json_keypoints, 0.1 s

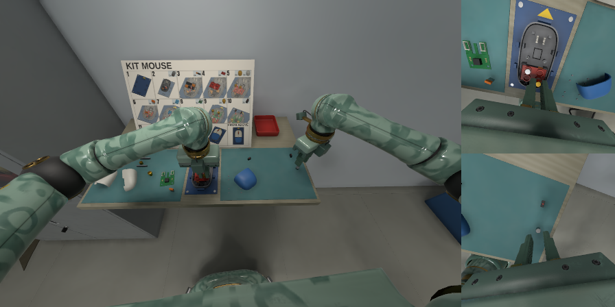R 461 -292 51, 0 0 -100, 42 -91 0, 22. L 442 50 52, 0 0 -100, -9 -100 0, 11. Base. Head -6 51. Camera 166 -8 487, 63 -7 -77, -11 -99 0
{"right": {"points": [460.7, -291.6, 171.5, 452.2, -272.6, 51.5, 469.9, -310.4, 51.5]}, "left": {"points": [441.7, 50.8, 172.0, 440.9, 35.1, 52.0, 443.6, 65.5, 51.9]}, "base": [0.0, 0.0, 0.000], "head": [-0.106, 0.885]}

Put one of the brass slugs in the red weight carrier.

{"left": {"points": [441.2, 50.8, 169.5, 440.6, 36.4, 49.5, 442.9, 64.2, 49.4]}}
